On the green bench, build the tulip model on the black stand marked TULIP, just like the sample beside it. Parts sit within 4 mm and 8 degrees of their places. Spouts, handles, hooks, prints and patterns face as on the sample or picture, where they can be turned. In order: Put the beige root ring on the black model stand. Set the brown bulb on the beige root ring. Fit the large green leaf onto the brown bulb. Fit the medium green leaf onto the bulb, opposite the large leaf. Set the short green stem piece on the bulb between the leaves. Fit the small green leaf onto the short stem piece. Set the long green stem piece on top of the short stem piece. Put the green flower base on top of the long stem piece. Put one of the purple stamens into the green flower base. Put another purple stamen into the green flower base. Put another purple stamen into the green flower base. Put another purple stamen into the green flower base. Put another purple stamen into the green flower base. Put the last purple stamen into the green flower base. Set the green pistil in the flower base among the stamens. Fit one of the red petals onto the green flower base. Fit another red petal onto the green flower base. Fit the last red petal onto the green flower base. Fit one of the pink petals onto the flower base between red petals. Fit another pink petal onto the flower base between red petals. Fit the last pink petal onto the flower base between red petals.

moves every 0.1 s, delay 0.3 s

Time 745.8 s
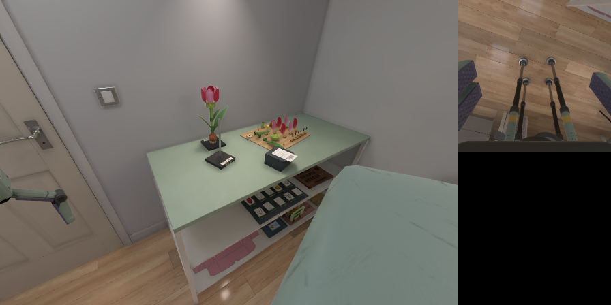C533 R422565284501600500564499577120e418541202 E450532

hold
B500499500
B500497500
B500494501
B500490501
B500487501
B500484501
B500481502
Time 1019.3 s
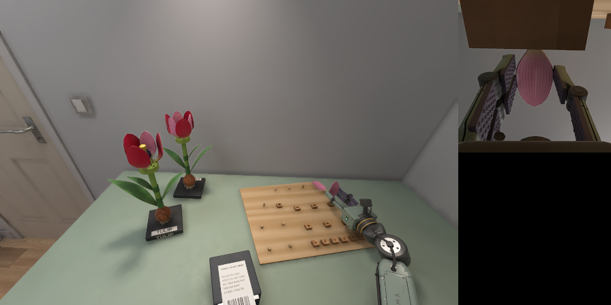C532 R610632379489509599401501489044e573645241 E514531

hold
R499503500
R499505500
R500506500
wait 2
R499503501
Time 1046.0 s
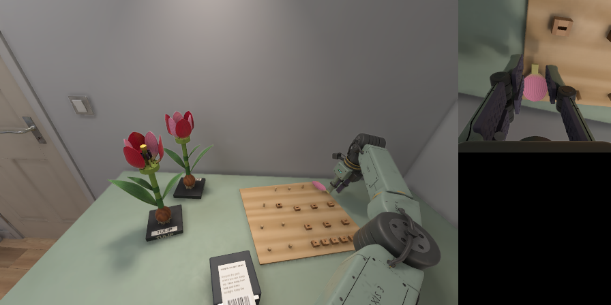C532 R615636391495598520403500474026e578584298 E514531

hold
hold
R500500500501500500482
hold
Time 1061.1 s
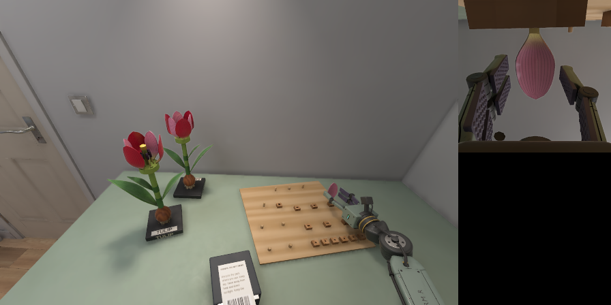C532 R610632379487514598401497487059e586624234 E514531

R501483497
R501467494499500499500
R499459495496500493500
R497462499492500486465
R495470502487500478500e516424499
R494479503483499471500e510424506
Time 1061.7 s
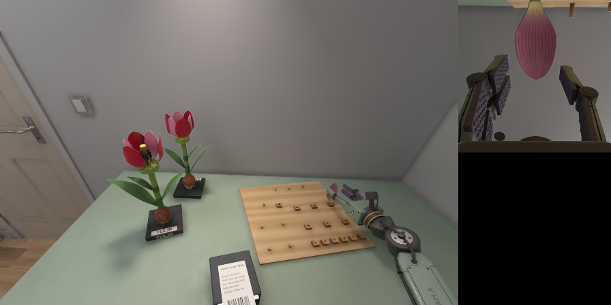C532 R610620378488516598401501487059e590613232 E514531

R493482505480497468500e504421515
R493485505479495468500
R494485504478494468500
R493485504477493470500
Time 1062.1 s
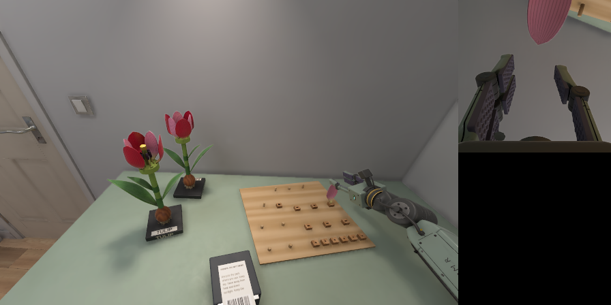C532 R608611379496538592406531483043e594589232 E514531

R493485504477491472500e490465530
R493485504476489472500e496491532
R494487504474489473500e497498537
R494489504473488474500e495499542
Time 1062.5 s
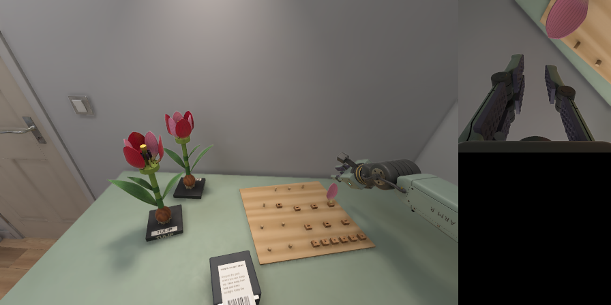C532 R605604381511564576430560460024e591558243 E514531

R494491503473487476500e493500544
R494494503472486477500e489498546
R494498503471486479500e486498548
R493504503469486480500e482497548
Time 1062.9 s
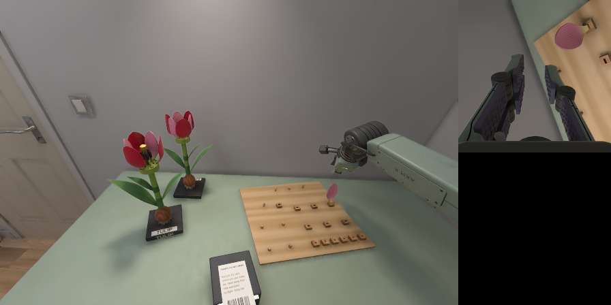C532 R602598382531582548469557424024e588555262 E514531

R494513503468486482500e478496548
R495522502469487485500
R497531501474489488500
R499535500481492492500
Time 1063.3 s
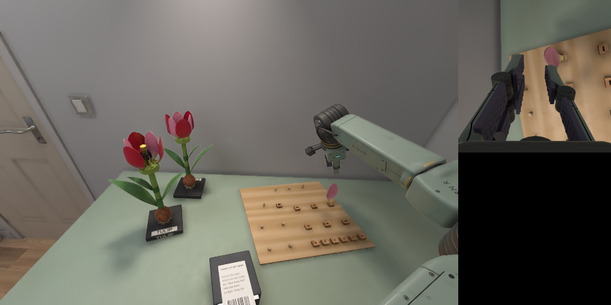C532 R600600383549585519500521402024e581553282 E514531

R500524499490496496500
hold
hold
hold
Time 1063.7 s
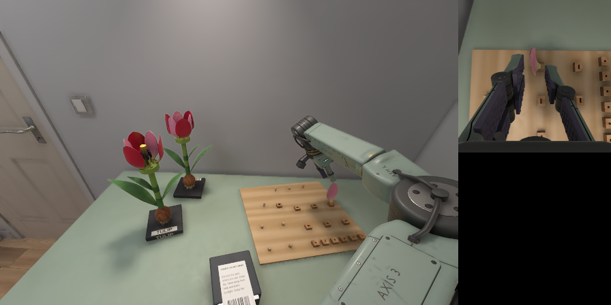C532 R599612383559581501513491401024e576556293 E514531

R508513502501500500500
R516524502502500500500
R521530501502501501500
R519526502502500501500
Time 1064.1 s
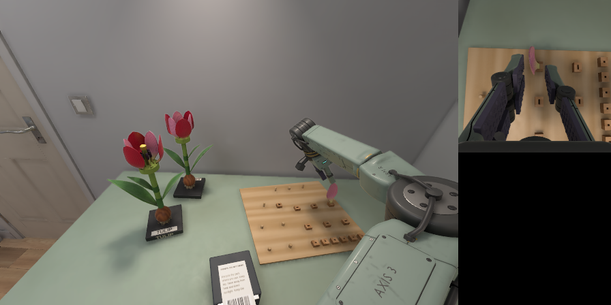C532 R599612384559581501513492401024e576556293 E514531

R516522501502500500500
R511516500
R506508500
hold
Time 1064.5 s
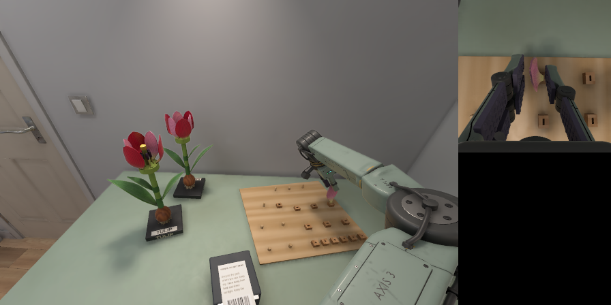C532 R608624384558581503513494401024e578562293 E514531

hold
R500500500500500500476
hold
hold
hold
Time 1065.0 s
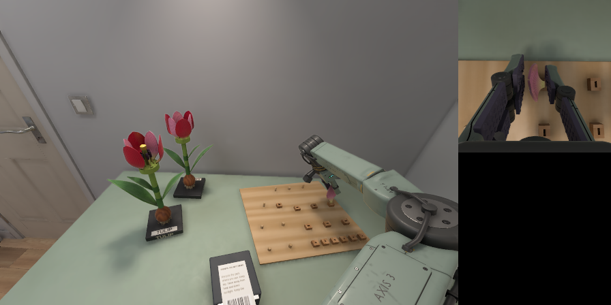C532 R610627384558581503513495401024e579565293 E514531

hold
hold
R499500500
hold
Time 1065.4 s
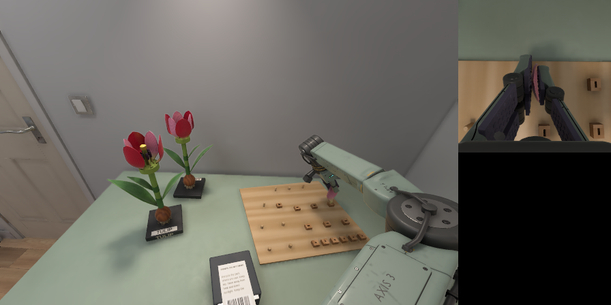C532 R610627384558581503513495401005e579565293 E514531

hold
hold
hold
hold
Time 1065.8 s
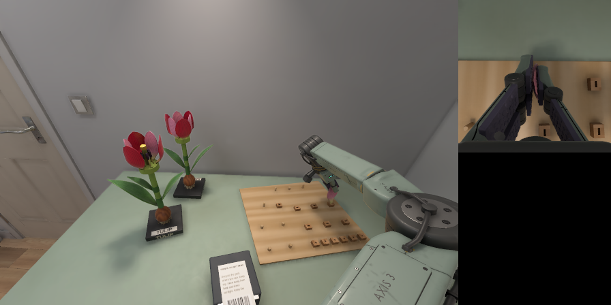C532 R610627384559581503513495401004e579565293 E514531

R500488502
R500478503
R499482502
R500493500
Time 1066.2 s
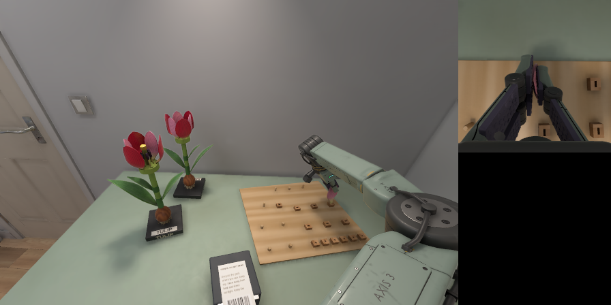C532 R610627384558581503513495401003e579564293 E514531

hold
hold
R500488501
R500478502
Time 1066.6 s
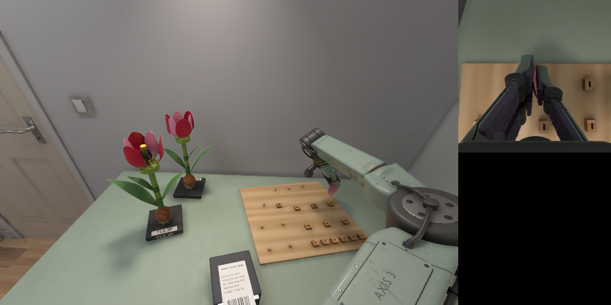C532 R610621385558581503513495401003e578562293 E514531

R499483501
R498492499500501500500
R486487496503506503500
R471474492507513507500
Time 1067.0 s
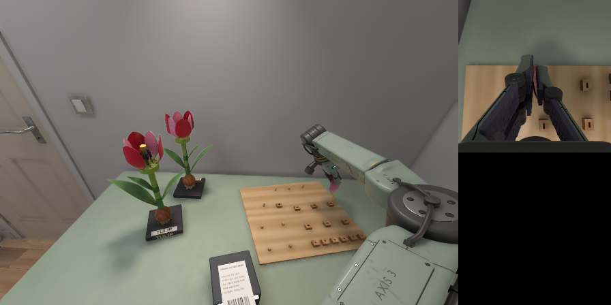C532 R610616385558581503513495401003e577560293 E514531

R455470486510522510500
R443475482511528513500
R439480481510530514500
R436481481509532514500e497494500
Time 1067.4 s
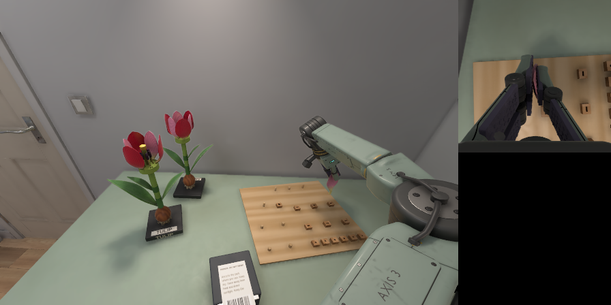C532 R601607383553585502499503400003e576554291 E514531

R436481480507533513500
R435482480505534513500
R436482480504534512500
R435482480503535512500
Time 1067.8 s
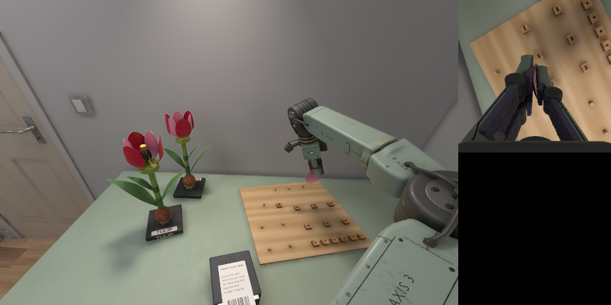C532 R575598375535593496455513412003e575550290 E514531

R435481480501535511500
R436482481498534510500
R435482481497535510500
R435481481496535510500
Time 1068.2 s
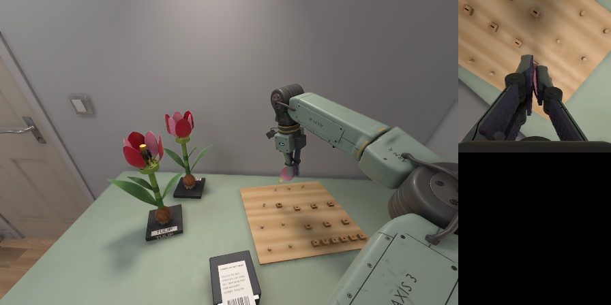C532 R548590366516598489417507445003e572547291 E514531

R436481481494534509500e490490505
R436481481492534508500e491497509
R436481481490534508500e492505514
R435481480489534508500e493511517
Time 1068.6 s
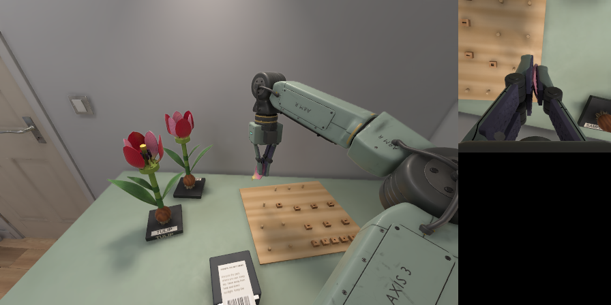C532 R523583359497599483401495487003e569542293 E514531

R435481480487533507500e492513519
R435481480485533506500e489512521
R435481481483532506500e487513522
R438482482483530506500e486514522
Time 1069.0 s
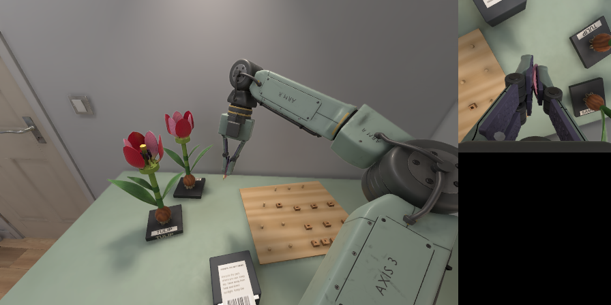C532 R493574350475594476410486542003e564544300 E514531

R444484484484527505500e487512519
R456487487486520503500e488511516
R474492492491512502500e493509511
hold
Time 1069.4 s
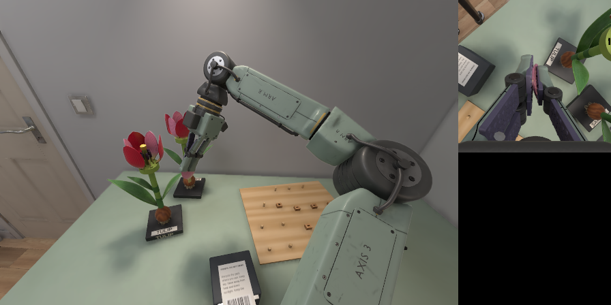C532 R469567343458586471435494576003e559548306 E514531

hold
hold
R495491504501494500500
R490483509502488500500
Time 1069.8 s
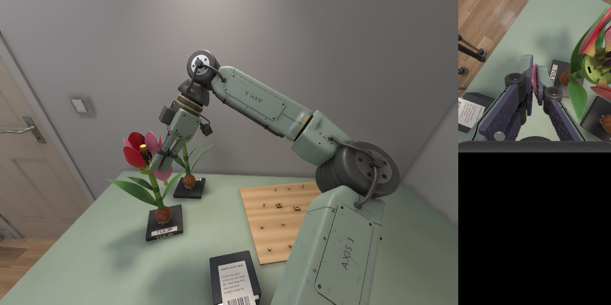C532 R457564339450581469451503587003e556551311 E514531

R487481510502486500500
R488484510501488500500
R488490511501493500500
R486497514
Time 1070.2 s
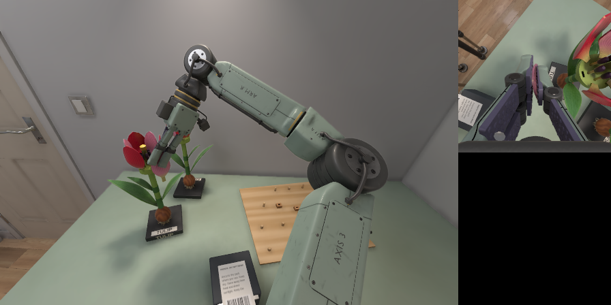C532 R456560341453581466444502583003e551550314 E514531

R484500515
R485501515
R487503513
R489505511
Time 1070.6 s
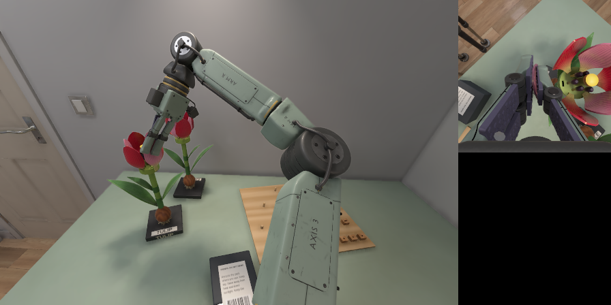C532 R449556347457582461435501576003e537547320 E514531

R494504507
R498502502
hold
hold
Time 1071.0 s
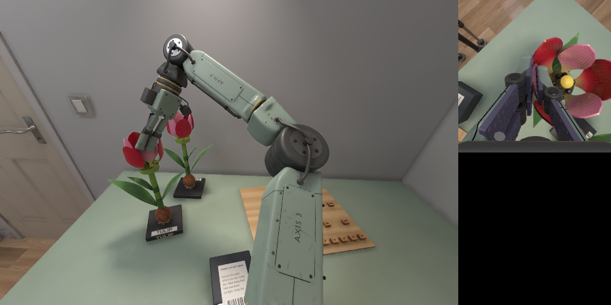C532 R444557352457582462435501576003e532547322 E514531

R501500499
hold
R501500499
hold
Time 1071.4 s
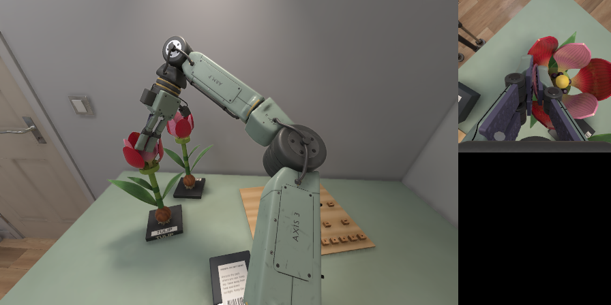C532 R444557352457582462435501576003e532548323 E514531

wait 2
R500501500
R500503500
R500504500
R500504501
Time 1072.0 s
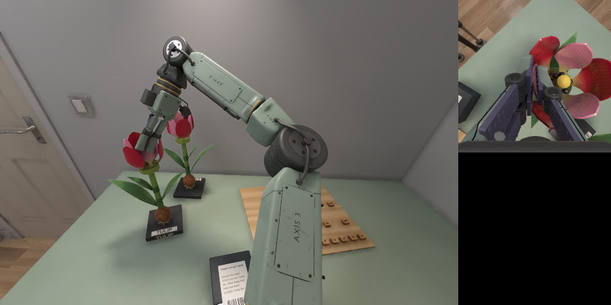C532 R444557352457582462435501576003e532548323 E514531

R499505502
hold
R498505502
hold
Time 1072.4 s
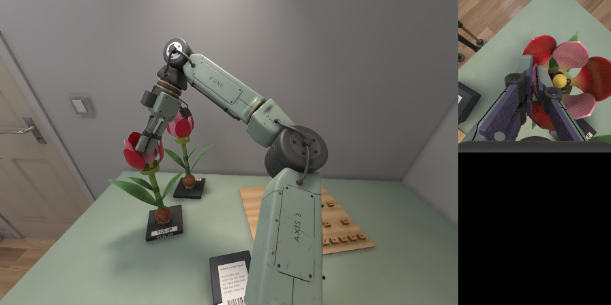C532 R444558352457581461435501576003e532548323 E514531

hold
R499501501
R499499501
R500497501
R500497500
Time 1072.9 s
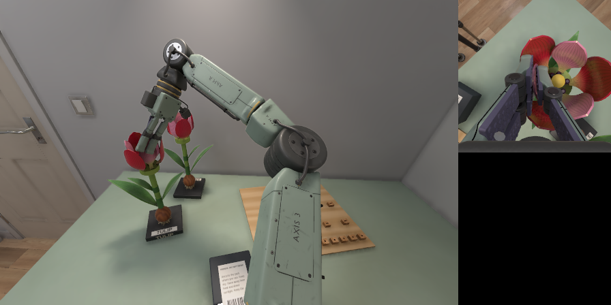C532 R444558352457582461435502576003e532548323 E514531

hold
R500499500
hold
hold
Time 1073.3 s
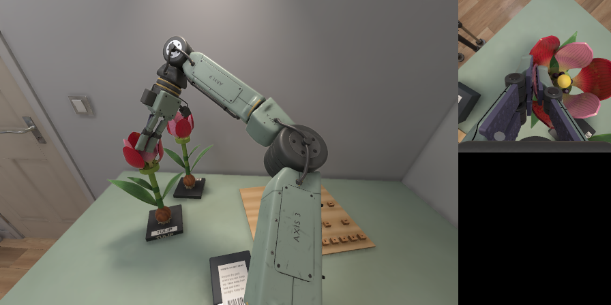C532 R444557352457582462435501576003e532548323 E514531

R500501500
R500502500
R500503500
R500504500
R499505500
R499506501
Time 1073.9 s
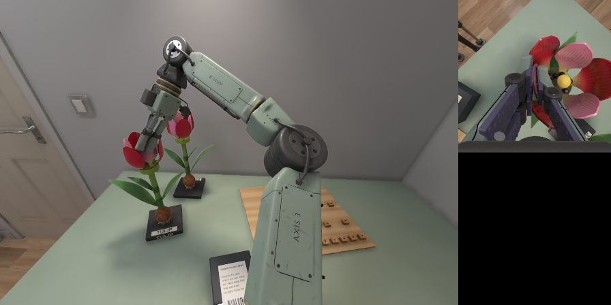C532 R444557352457582462435501576003e532548323 E514531

hold
hold
hold
R498501502
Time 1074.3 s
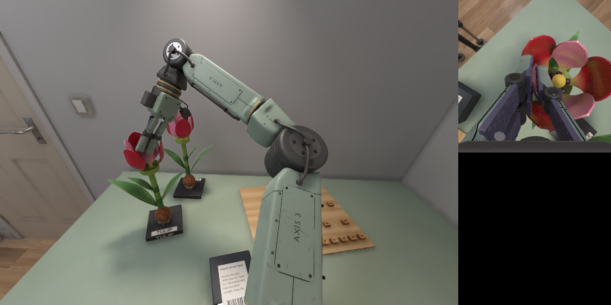C532 R444558352457582462435501576003e532548323 E514531

R499499501
R499498501
R500497500
hold
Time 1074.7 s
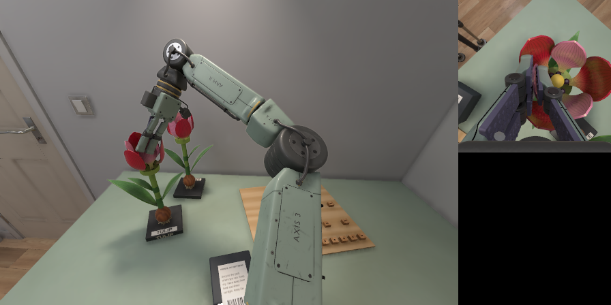C532 R444558352457582461435502576003e532548323 E514531

R500499500
hold
hold
hold
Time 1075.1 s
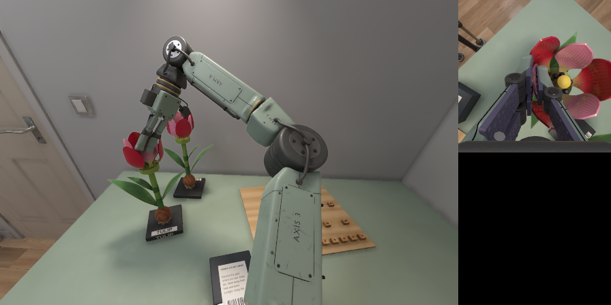C532 R444557352457582462435501576003e532547322 E514531

R501501500
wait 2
R500501500
R500503500
R500505501
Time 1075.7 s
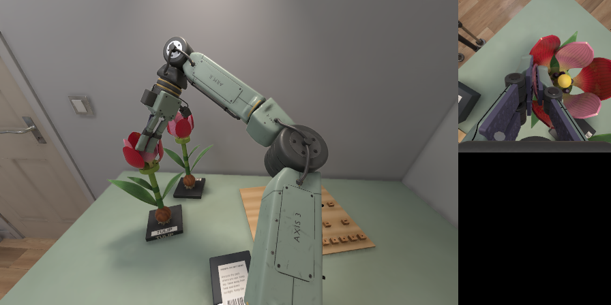C532 R444558352457582462435501576003e532548322 E514531

R499505501
hold
hold
hold
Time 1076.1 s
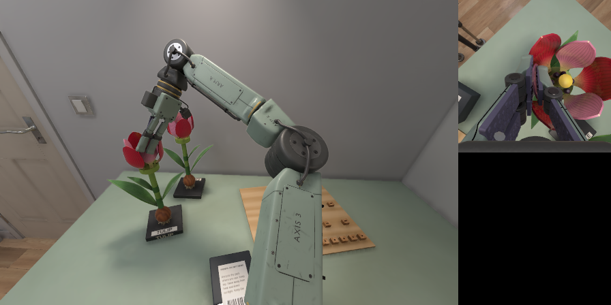C532 R444559352457582462435501576003e533548323 E514531

R499503501
R499506502
R498507502
R498507502
R497507502
